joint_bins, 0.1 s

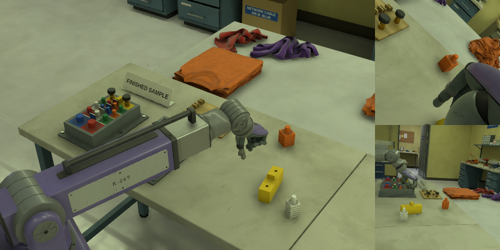R joints -3 93 83 15 -59 -26, 705 91 115, -1 0 -100, 91 43 -1, 12, tips 15 26 122, 15 69 123, 6 37 87, -9 31 78, -18 32 70. Torso joints 652. Base. Camera -58 -935 1115, 39 72 -58, 87 -50 -3

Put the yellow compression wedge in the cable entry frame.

136 127 137 137 124 112 34 128 128 128 128 128 128 128 128 128 128 128 128 128 128 128 128 128 128 128
